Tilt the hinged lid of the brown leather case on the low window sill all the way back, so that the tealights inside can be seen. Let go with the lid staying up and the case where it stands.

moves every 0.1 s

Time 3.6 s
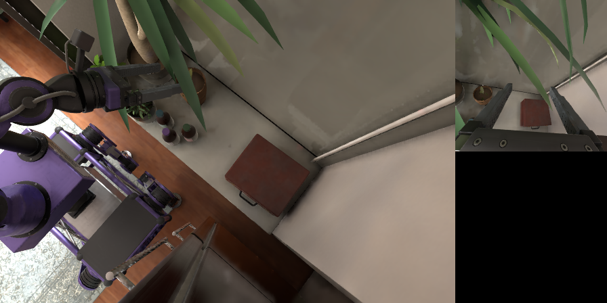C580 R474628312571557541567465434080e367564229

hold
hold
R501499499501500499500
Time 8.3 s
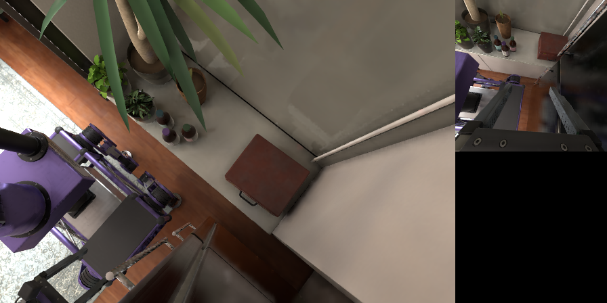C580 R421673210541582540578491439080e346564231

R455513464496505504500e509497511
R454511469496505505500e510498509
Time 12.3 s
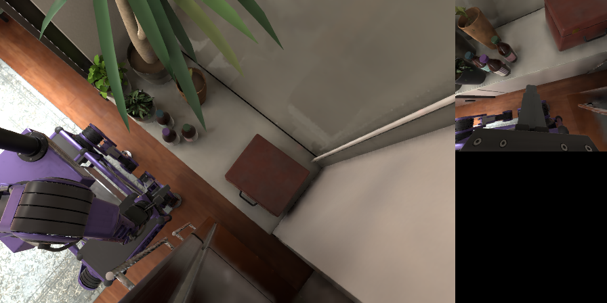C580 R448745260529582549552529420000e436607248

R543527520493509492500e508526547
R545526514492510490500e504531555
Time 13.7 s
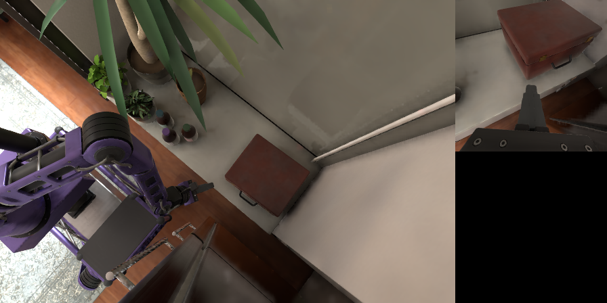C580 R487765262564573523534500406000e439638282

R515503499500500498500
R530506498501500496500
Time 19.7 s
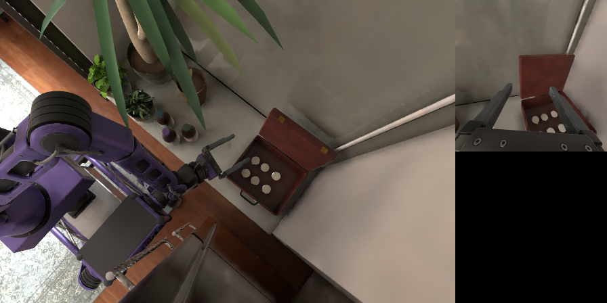C580 R514713290580534549553500415080e429613283

hold
hold
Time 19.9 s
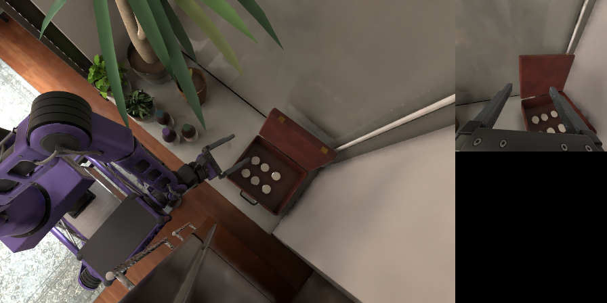C580 R514713290580534549553500415080e429613283

hold
hold
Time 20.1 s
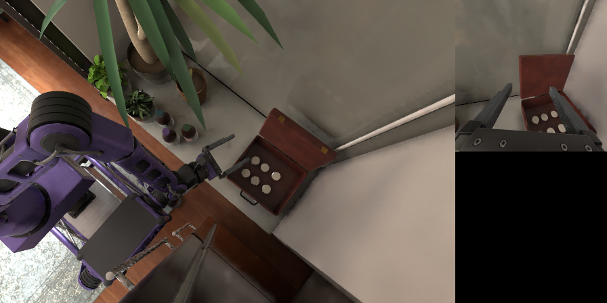C580 R514713290580534549553500415080e429613283

hold
hold
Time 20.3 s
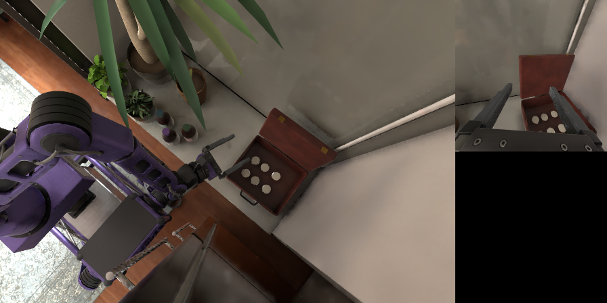C580 R514713290580534549553500415080e429613283

done
